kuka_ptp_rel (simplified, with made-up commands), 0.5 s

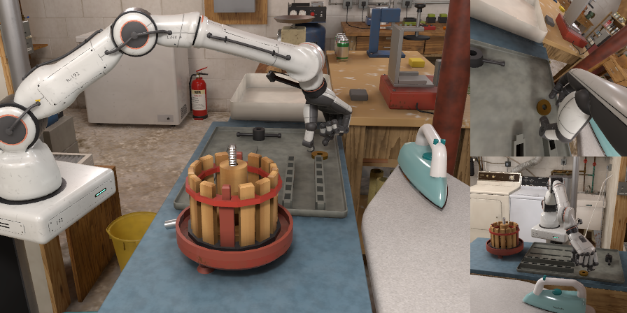R joints -29 50 58 13 57 -69, 691 461 40, -3 -6 -100, 36 93 -6, 34, tips 22 28 165, 22 104 165, 9 62 105, -14 57 93, -30 55 84. Torso joints 510. Base. Camera 941 -816 538, -34 86 -38, 93 36 -2

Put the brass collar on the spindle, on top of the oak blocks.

PTP_REL {A1 0.27, A2 0.16, A3 1.35, A4 4.86, A5 -2.86, A6 -2.75}
SET_thumb({thumb_x 0.0, thumb_y -2.5, thumb_z -2.4})
SET_index({index_x -0.1, index_y 2.4, index_z -1.4})
SET_middle({middle_x 0.0, middle_y 0.1, middle_z 3.1})
SET_ring({ring_x 0.0, ring_y 0.1, ring_z 1.7})
SET_little({little_x -0.2, little_y 0.0, little_z 1.8})
